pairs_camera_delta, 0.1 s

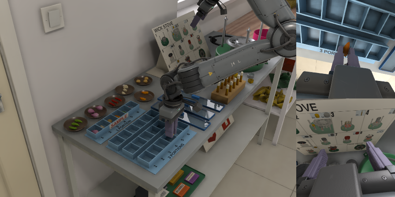R 253 -396 1529, -34 55 76, 53 -55 64, 94. L 82 121 1085, 0 85 53, 54 -45 71, 13. Base. Camera 739, 0 -84 -53

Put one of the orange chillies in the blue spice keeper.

R: position x=+0 y=+0 z=+0 | L: position x=-2 y=+7 z=+3 rotation rx=+0.0 ry=+0.4 rz=+0.3 grip=-1 | base forward=+0 left=+0 turn_left=+0.0
